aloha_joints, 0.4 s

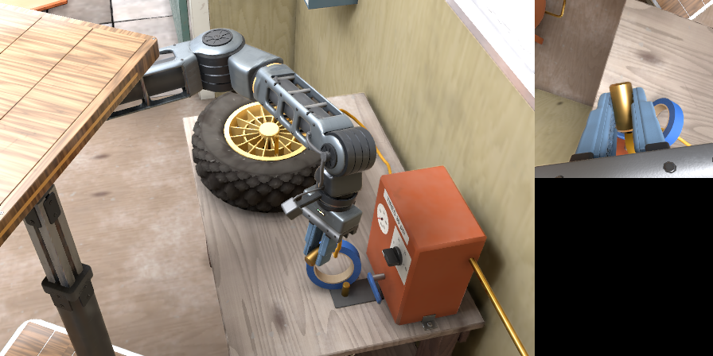R joints 42 94 86 87 -105 -92 -102, 344 -574 266, -18 11 -98, 47 88 1, 20. Torso joints 147. Camera -337 -725 1165, 66 24 -72, 34 -94 0
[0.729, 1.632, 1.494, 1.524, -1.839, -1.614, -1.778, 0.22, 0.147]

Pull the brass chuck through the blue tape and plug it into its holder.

[0.734, 1.632, 1.495, 1.522, -1.834, -1.611, -1.780, 0.00, 0.147]
